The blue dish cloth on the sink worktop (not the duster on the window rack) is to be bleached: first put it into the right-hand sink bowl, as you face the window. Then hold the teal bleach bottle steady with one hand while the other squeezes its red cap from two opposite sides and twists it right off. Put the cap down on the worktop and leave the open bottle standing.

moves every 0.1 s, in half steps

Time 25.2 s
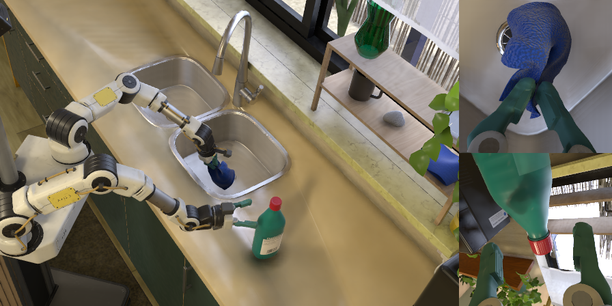C546 R549837506598503518482500598072e437785493 L521903609530595511442527423002e437818618

R564500506 L535592500521546492540
R569500509 L526570499519536492540
R563498508500500500460 L519550500513526494540
R545498506500500500460 L509526501508514495540
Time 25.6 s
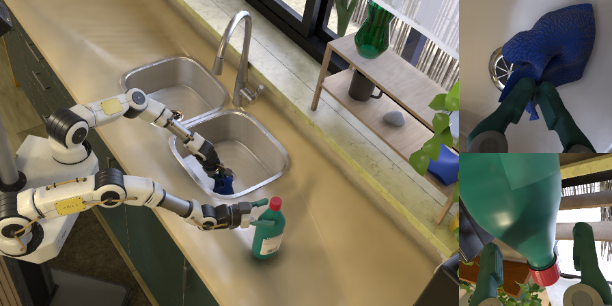C546 R561837508598504518482500598072e442799492 L526918608536592513426537443002e443827612

R531498502500502500460 L502508501504504498540
R515498502 L497498501501500498526
R503498499500500500460
R497498498500500500460
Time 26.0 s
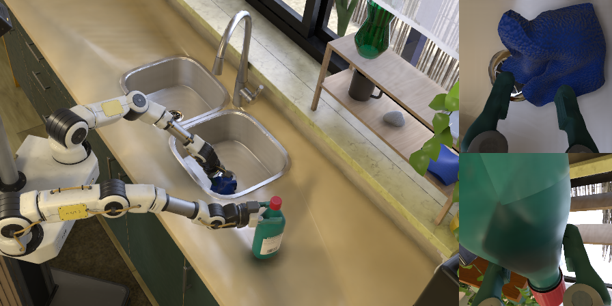C546 R568837509598504517483500599050e444807491 L527920609538591514425539447042e443828611

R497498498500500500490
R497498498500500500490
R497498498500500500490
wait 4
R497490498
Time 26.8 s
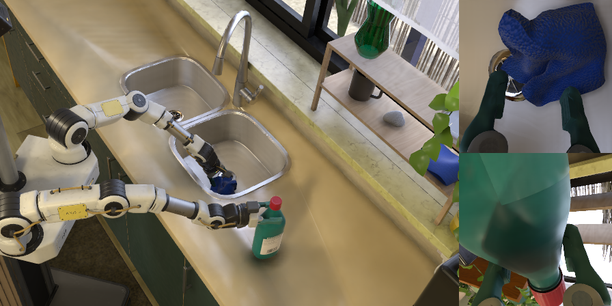C546 R568837509598504517483500599049e444807491 L527920609538591514425539447055e443828611

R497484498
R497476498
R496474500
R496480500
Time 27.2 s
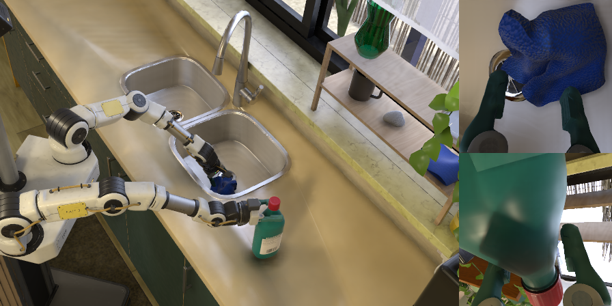C546 R568834509598504517483500599050e443804491 L527920609538591514425539447055e443828611

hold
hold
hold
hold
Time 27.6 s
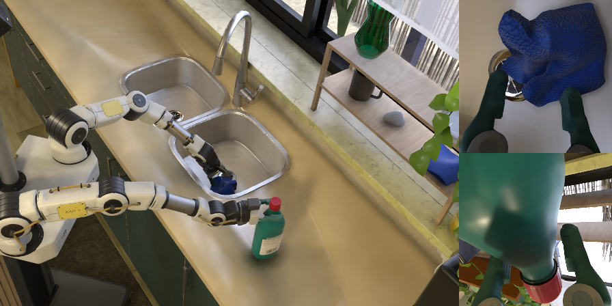C546 R568834509598504517483500599050e443804491 L527920609538591514425539447055e443828611

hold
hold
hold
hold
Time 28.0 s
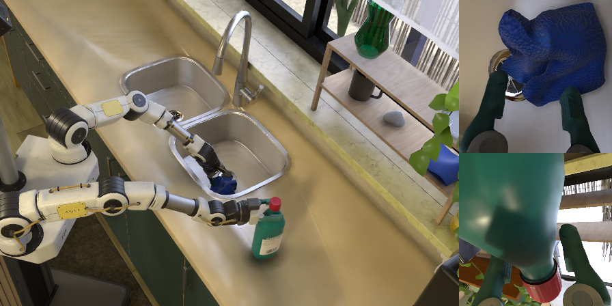C546 R568834509598504517483500599041e443804491 L527920609538591514425539447055e443828611

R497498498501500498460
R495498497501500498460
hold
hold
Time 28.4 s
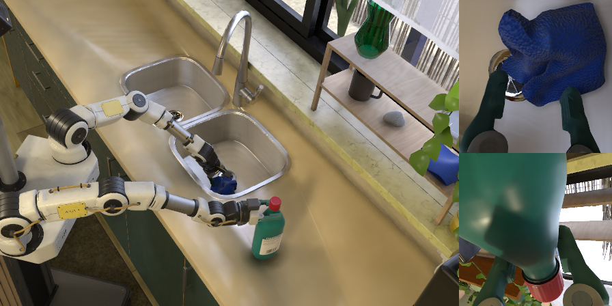C546 R568834509598503517483500599036e443804491 L527920609538591514425539447055e443828611

R497498498500500500536
hold
hold
hold
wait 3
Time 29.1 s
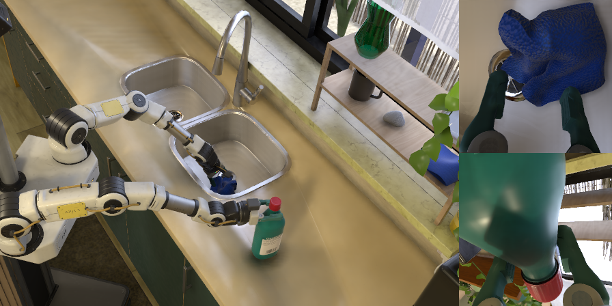C546 R568834509598503517483500599047e443804491 L527920609538591514425539447055e443828611

hold
hold
hold
R498500499
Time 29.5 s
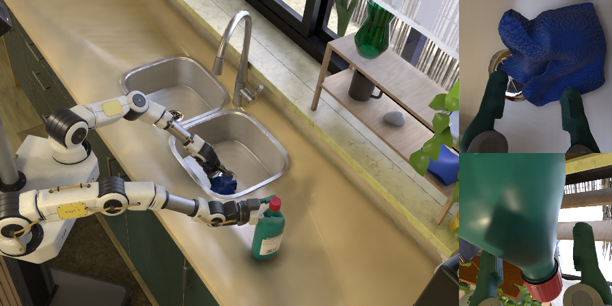C546 R568834509598503517483500599072e443804491 L527920609538591514425539447055e443828611

R498504499
R498512499
R498516499500500500460
R498514499500500500460
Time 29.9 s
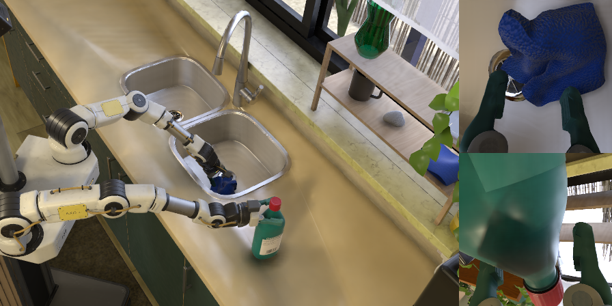C546 R568836509598503517483500599072e444807490 L527920609538591514425539447055e443828611

R498510499500500500460
hold
R497500498500500500460
R497500498500500500490
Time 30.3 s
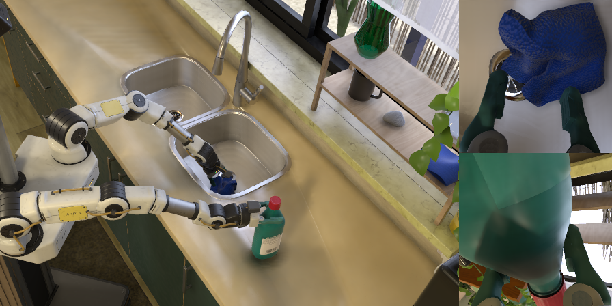C546 R568837509598503517483500599050e444809490 L527920609538591514425539447055e443828611

R497500498500500500490
R497500498500500500490
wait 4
R497494498
R497486498
R497478498
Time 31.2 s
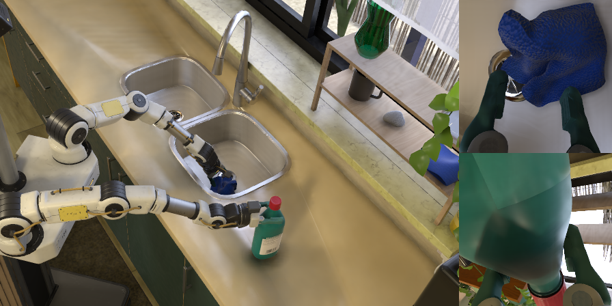C546 R569837509598504517483500599050e444808490 L527920609538591514425539447055e443828611

R496472500
L497496498500500500500
R496488500
R497492498
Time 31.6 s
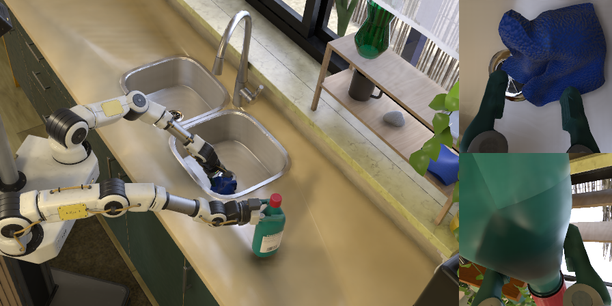C546 R569834509598503517483500599050e443806490 L527920609538591513425539447055e443828611

hold
hold
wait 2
R494494499
hold
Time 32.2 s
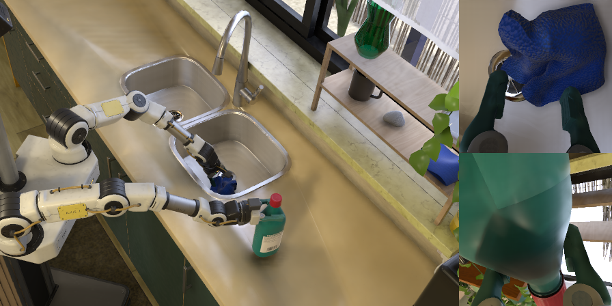C546 R568834509598503517483500599050e443806490 L527920609538591513425539447055e443828611

hold
hold
R485496498 L494486494502504501505
R473496498 L491472488502510504500
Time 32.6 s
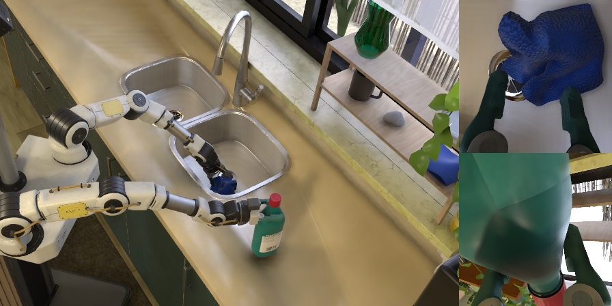C546 R567834509598503517483500599050e443804491 L527919608538592513424539448055e443828611

R453496500 L486450480508520507500e493470515
R436496501 L483432471509530508500
R418496500 L477410460512540512500
R408494501e464424520 L475392452514546515500
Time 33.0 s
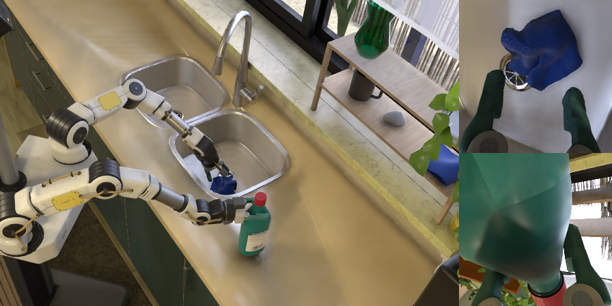C546 R554834509598504517483500599050e439790493 L524905602535593512412537469060e441818615

R404496500 L474380447516552517500
R405496503 L475376441516556517500
R408498501 L478378435515558518500
R415500502 L482380429513558517500
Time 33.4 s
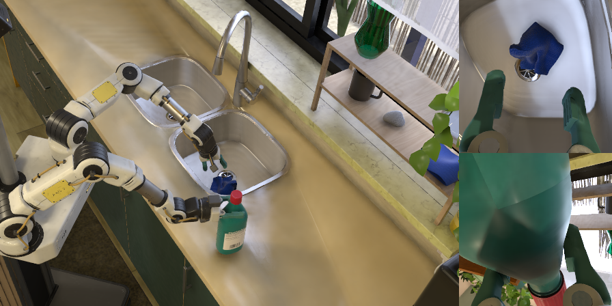C546 R536833510598504517483500599050e431776496 L519881591528595510404528507060e439802616

R430504500 L489382421513558517500e505446480
R448508501 L494384417511558516500
R469512500 L499388413511560516500
R484514500 L502388412510560515500
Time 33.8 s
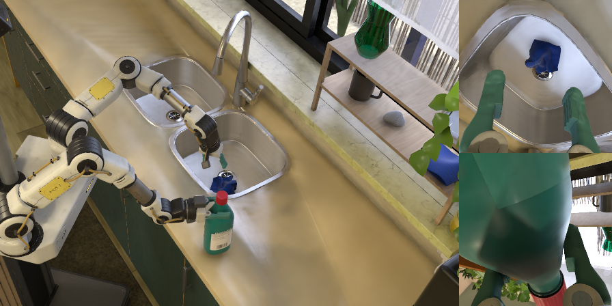C546 R527836510599503517483500599050e427772497 L519859575522597508413516546060e441791611

R491510499 L503390410508560514500
R494506499 L502388408507560516500
L501388409507560516500
L502388408505560515500
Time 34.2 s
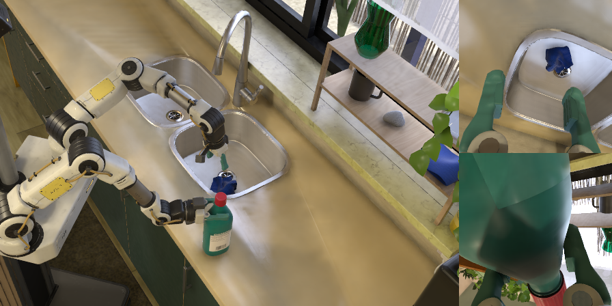C546 R527837510599503517483500599050e428773497 L520838558515599505437505577060e446785601

L502394408504560512500
L502400403503560511500
L502414396503560511500
L501430386502560513500
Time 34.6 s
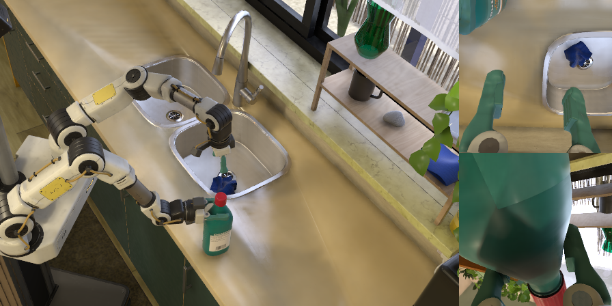C546 R527837510599503517483500599050e428773497 L521820539508600503473500596060e453782587

L502454380500558512500
L504472381499556509500
L502486392499550509500
L500494407499540506500
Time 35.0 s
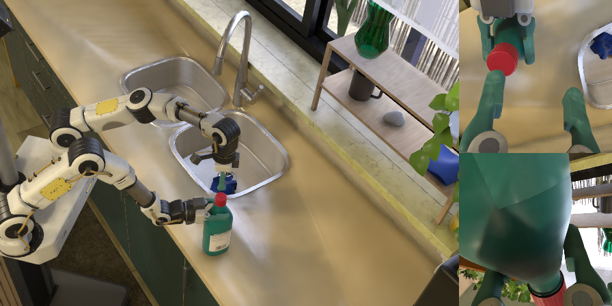C546 R527837510599503517483499599050e428773497 L522814517501600501508499600060e459784564

L497498431500530504500
L497500454499520502500
L497500477
L498500492
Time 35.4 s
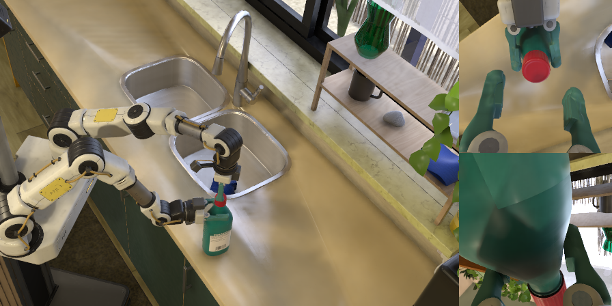C546 R527837510599503517483499599050e428773497 L522814509500600500520500598060e458787550

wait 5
L496498502
hold
L496498502500502500500
hold
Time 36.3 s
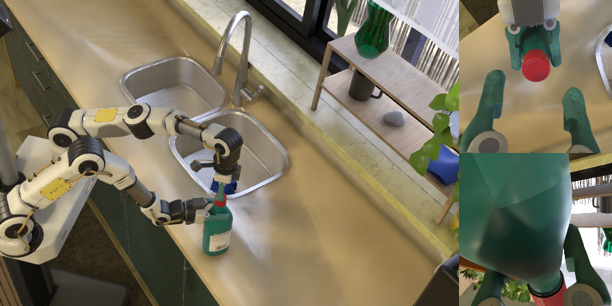C546 R527837510599503517483499599050e428773497 L522814509500600500520500598060e458787550

hold
L496508500
L496520500
L495534501
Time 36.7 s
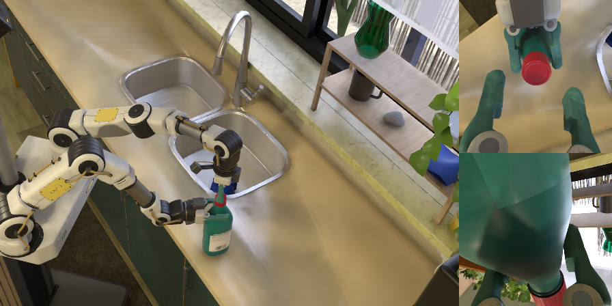C546 R527837510599503517483499599050e428773497 L522816509500600500521500598060e459787551

L494544499
L496546500
L496542500500500500460
L496530500500500500460
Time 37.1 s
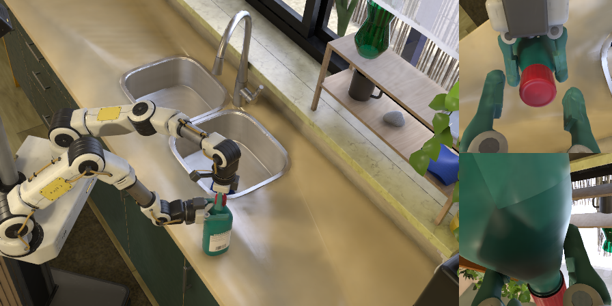C546 R527837510598503517483499599050e428773497 L522826509500600500521500598060e461790556

L496518500500500500460
hold
L497502501
L497498501500500500460
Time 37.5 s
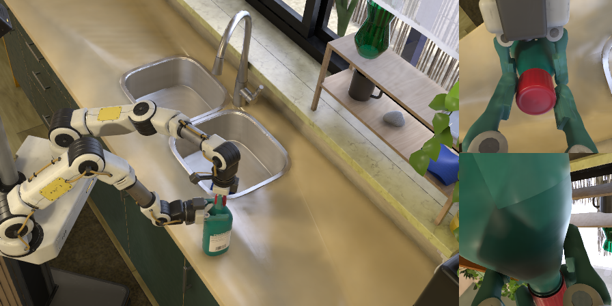C546 R527837509599503517483499599050e428773497 L521828509500600500521500598035e461791558

L496498500500500500490
L497498498498500499490
L496498500498500499490
hold
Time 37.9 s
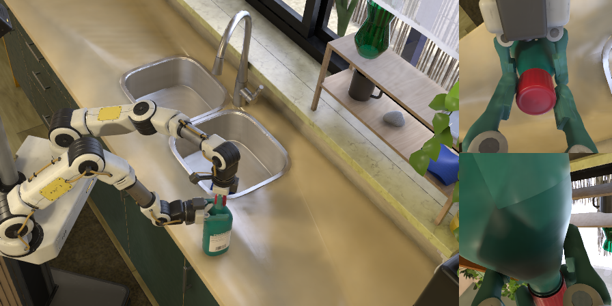C546 R527837510599503517483499599050e428773497 L521828509500600500520500598035e461791558

L497498498500500500500
hold
hold
hold
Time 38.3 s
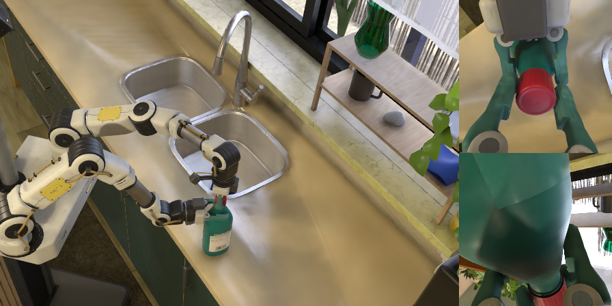C546 R527837509599503517483499599050e428773497 L522828509500600500520500598035e461791558

L496498500500482500500
L496498500500458500500
L496498500500426500500
L497498498498400499500
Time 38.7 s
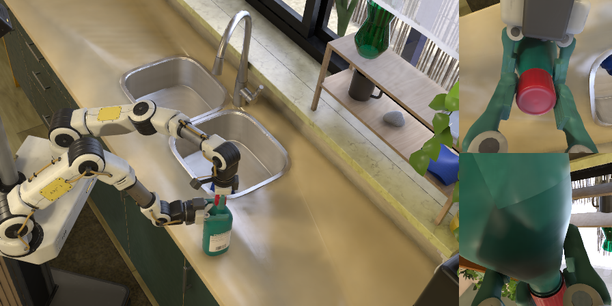C546 R527837509598503517483499598050e428773497 L521828509500600500487500599035e461790558

L497498498500384500500
R498498503497500501500 L497498498500380500500
L497498498501380498500
L497498498501380498500
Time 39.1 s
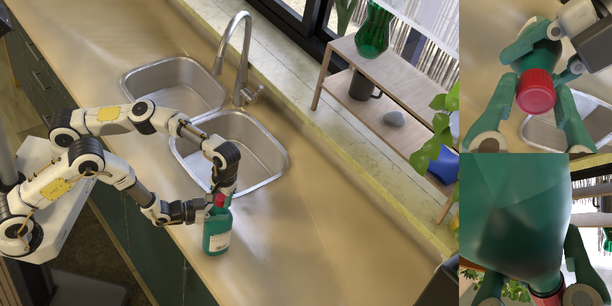C546 R527837509598503517483499599050e428773497 L521827509499600500426499567035e460789557

L497498498501378498500
L497498498498380499500
L497498498498380499500
L497498498500380500500
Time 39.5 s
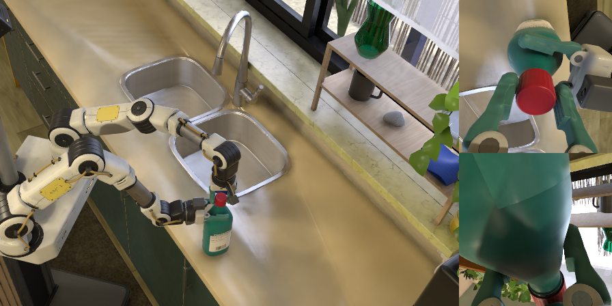C546 R527837509598503517483499599050e428773497 L521827509499600500402499482035e460788557

L498498496501378498500
L498498496501378498500
L498498499501378498500
L498498499501378498500
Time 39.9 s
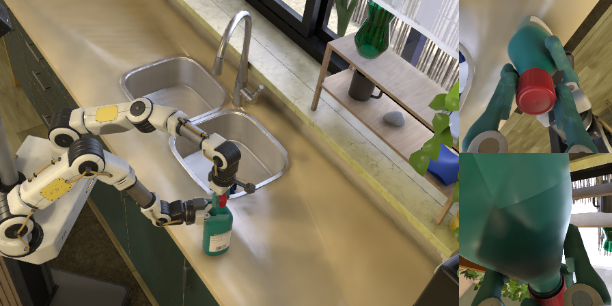C546 R527837509598503517483499599050e428773497 L521827509499600500446499416035e459787557

L498498499501378498500
L498498499501380498500
L498498499501380498500
L497498501503380499500
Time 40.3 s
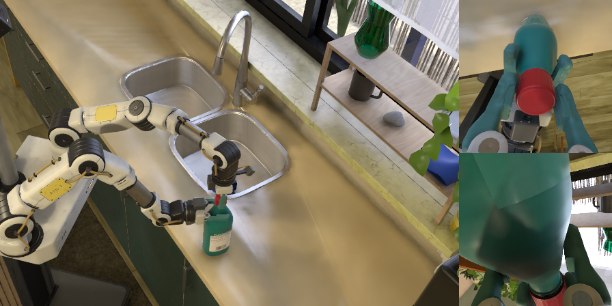C546 R527837509598503517483499599050e428773497 L521827509499600499524499403035e459786557

L497498501503378499500
L497498501503380499500
L497498501502380501500
L497498501502378501500
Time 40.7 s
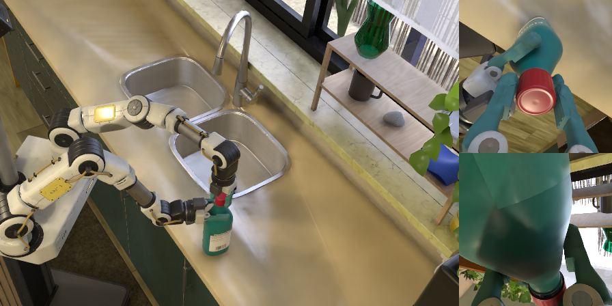C546 R527837510598504517483499599050e428773497 L521827509500600499587499451035e458784556

L497498501502380501500
L496498500502384501500
L496498500502404501500
L498498499500430500500
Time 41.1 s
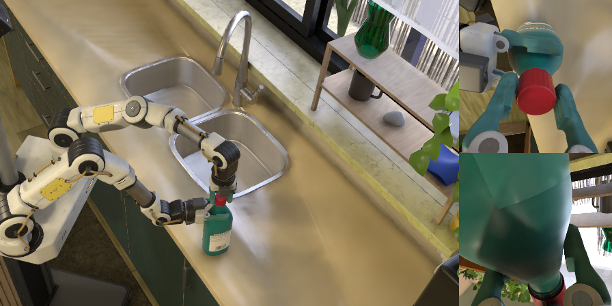C546 R527837510598503517483499599050e428773497 L521827509500600500598500520035e457783555

L498494499500460500500
L498492499
R497498501 L496492500
L496494500
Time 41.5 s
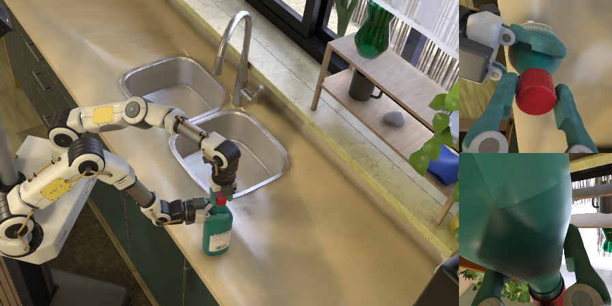C546 R527837510598504517483499599050e428773497 L521826509500600500595500532035e457782554

hold
hold
hold
L498490499
L497480501
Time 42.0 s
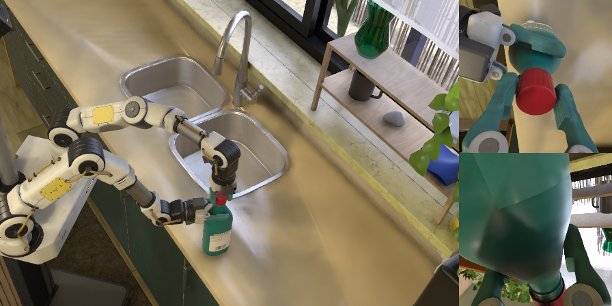C546 R527837510598504517483499599050e428773497 L522825509500600500595500532035e457782554

L499468506
L503460518500502500500
L515464542500504500500
L524474568500508500500
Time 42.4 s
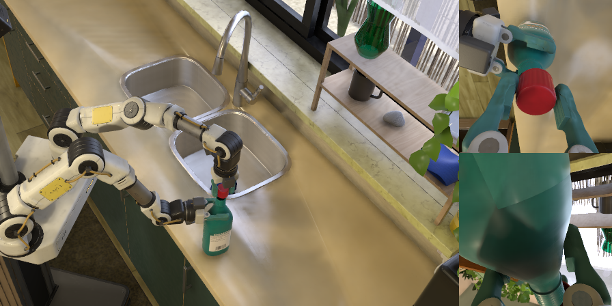C546 R527837510598504517483500599050e428773497 L523819512500600500595500530035e456782553

L536488594500510500500
L542502612500512500500
L542522609501512498500
L535542593501514498500
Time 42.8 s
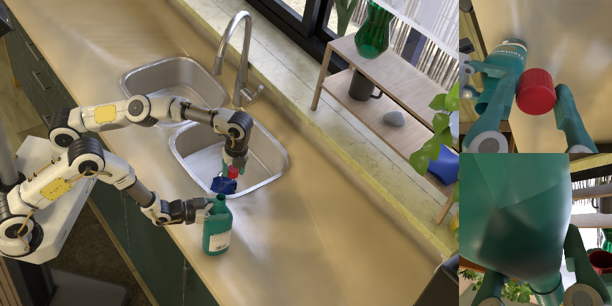C546 R527837510598504517483500599050e428773497 L531819532500600499597500523035e459785559

L524572566501514498500
L515598542500514500500
L508616526500512500500
L505626519500512500500
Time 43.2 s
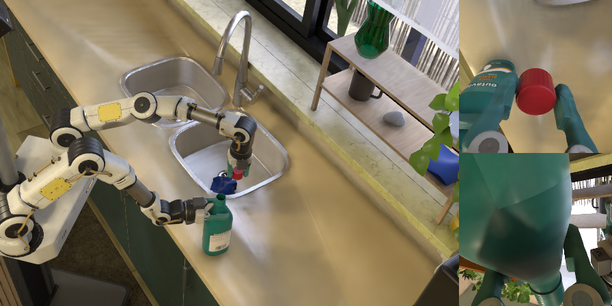C546 R527837510598504517483500599050e428773497 L535834542500600500599500514035e461790568

L504630516501514498500
L503630514501514498500
L503630514499512497500
L503630514499512497500
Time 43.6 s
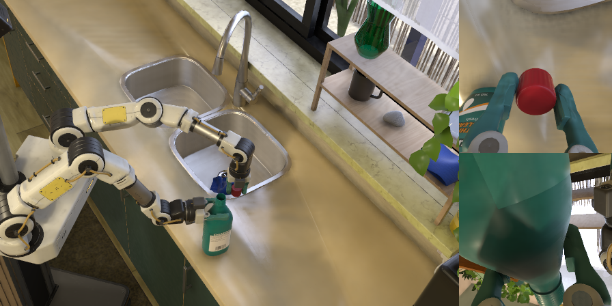C546 R527837510598504517483500599050e428772497 L537863545500600500600500505035e463799572

L502618513500512500500
L501600510501510498500
L501576505501506498500
R498498499501500498522 L501554503501504498525
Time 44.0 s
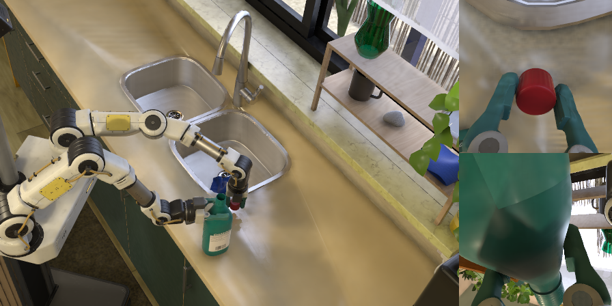C546 R527837510598504517483500599050e428772497 L538884548500600500600500498035e465811570

L497528501
L497514498
hold
L498500499
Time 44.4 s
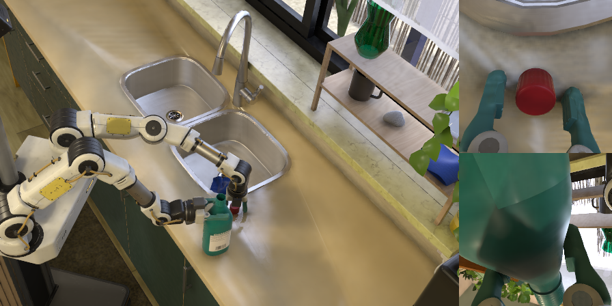C546 R527837510598504517483500598050e428773497 L538889548500600500600500497060e465815569

L497498501
hold
hold
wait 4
R498500499
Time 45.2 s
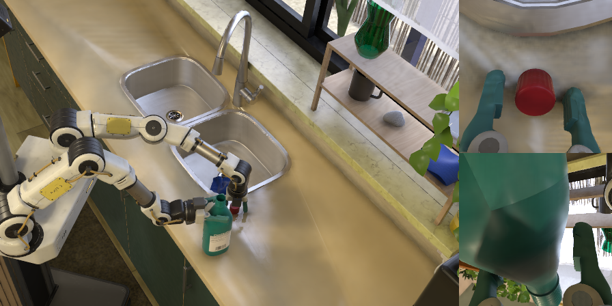C546 R527837510598503517483500599072e428773497 L538889548500600500600500497060e465815569

hold
R498500499
hold
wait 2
R485498498 L497486501
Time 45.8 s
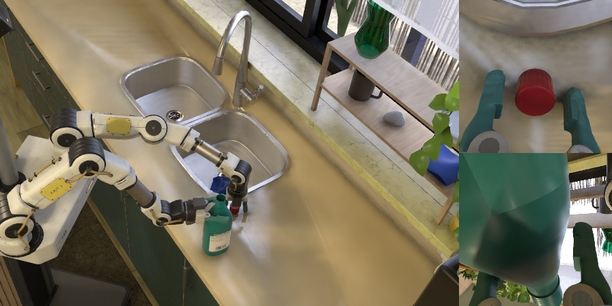C546 R527837510598503517483500599072e428773497 L538889548500600500600500497060e465815569

R468496495 L497472501
R445496490 L497450498
R426496488 L495432497
R415496486 L497420498
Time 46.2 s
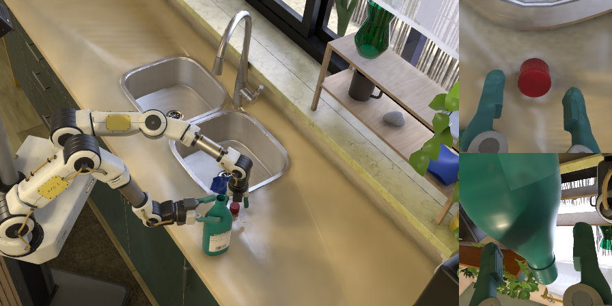C546 R520837509598504517483500599072e424768497 L538882548500600500600500497060e464809571

R418496485 L497424501
R433498487 L497440501
R454498491 L498458499
R475498494 L497478498
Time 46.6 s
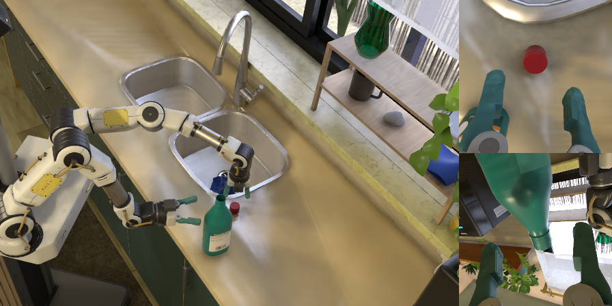C546 R505837506598504517483500598072e420763496 L538869548500600500600500497060e464803572

hold
hold
hold
hold
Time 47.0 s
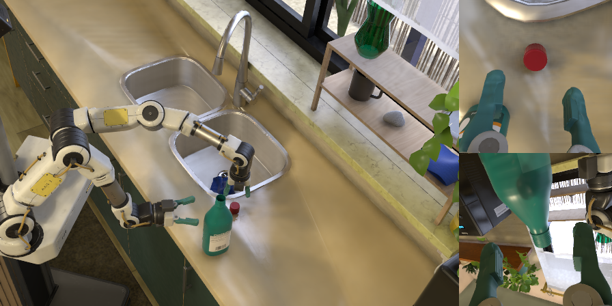C546 R504837506598504517483500599072e419763495 L538867548500600500600500497060e464802572

hold
hold
hold
hold
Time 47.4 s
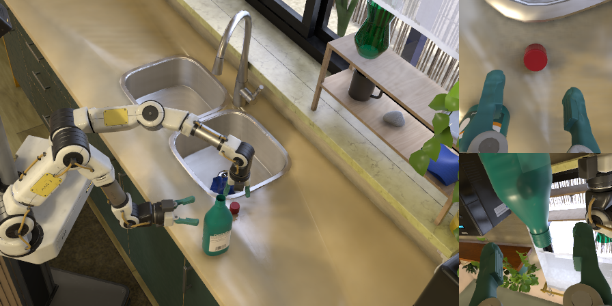C546 R504837506598503517483500599072e419763496 L538867548500600500600500497060e464802572

done
